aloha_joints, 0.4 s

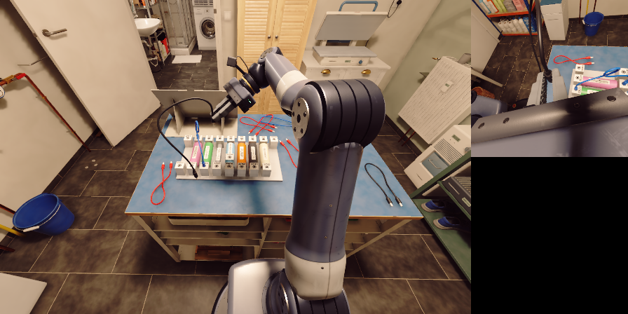R joints -6 34 59 53 102 76, 500 225 359, -32 75 -57, 92 40 1, 12. Torso joints 517. Base. Camera 21 155 692, 68 1 -74, 2 -100 0
[-0.109, 0.601, 1.035, 0.928, 1.774, 1.333, 0.11, 0.517, 0.000, 0.000, 0.000]

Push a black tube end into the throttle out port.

[-0.114, 0.600, 1.034, 0.938, 1.768, 1.327, 0.00, 0.517, 0.000, 0.000, 0.000]
